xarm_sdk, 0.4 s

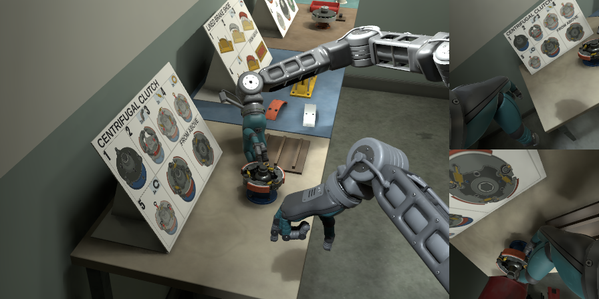R 497 -274 70, -10 99 -5, 0 -5 -100, 22, tips 15 21 125, 15 73 125, 6 43 74, -10 41 66. L 468 118 159, 0 0 -100, -95 30 0, 56, tips 15 2 124, 15 -95 126, 6 -44 74, -10 -40 66. Base. Camera 656 793 802, -6 -84 -55, -100 7 1
right.set_servo_cartesian([497.0, -273.6, 70.4, -92.9, 0.2, 5.7])
right.set_gripper_position(196)
right.move_thumb(15.1, 20.9, 124.6)
right.move_index(15.0, 72.9, 124.9)
right.move_middle(6.5, 43.1, 73.8)
right.move_ring(-9.7, 40.6, 65.9)
left.set_servo_cartesian([468.2, 118.1, 159.1, 179.8, 0.2, -107.4])
left.set_gripper_position(495)
left.move_thumb(15.3, 1.7, 124.0)
left.move_index(14.9, -95.0, 125.6)
left.move_middle(6.2, -43.5, 74.4)
left.move_ring(-9.8, -40.2, 66.1)
base.move(0.0, 0.0, 0.0)

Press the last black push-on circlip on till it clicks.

right.set_servo_cartesian([498.1, -275.9, 71.0, -92.8, 0.1, 5.7])
right.set_gripper_position(62)
right.move_thumb(15.0, 21.3, 124.1)
right.move_index(16.0, 60.9, 123.0)
right.move_middle(6.4, 43.2, 73.9)
right.move_ring(-9.6, 40.6, 66.0)
left.set_servo_cartesian([469.0, 117.6, 159.4, 179.9, 0.2, -107.4])
left.move_middle(6.3, -43.5, 74.5)
left.move_ring(-9.8, -40.2, 65.8)
base.move(0.1, 0.0, 0.0)
